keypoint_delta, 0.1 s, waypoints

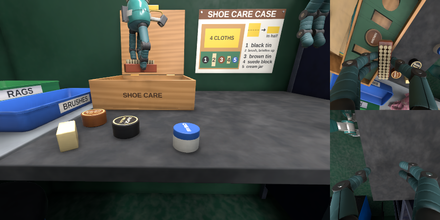R 293 -57 253, 1 100 0, 1 0 100, 63, tips 0 -41 145, 12 40 147, -12 40 147. L -68 -13 408, 1 100 1, 43 1 -90, 23, tips 0 19 145, 12 -21 146, -12 -21 146. Base. Head 0 17. Camera 124, 0 29 96, 100 0 0

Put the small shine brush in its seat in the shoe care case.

R500500500500500495500500504t500500500i500500500m500500500 L495500505498499516503499484t500489496i500509497m500508497 B500500500 E501499
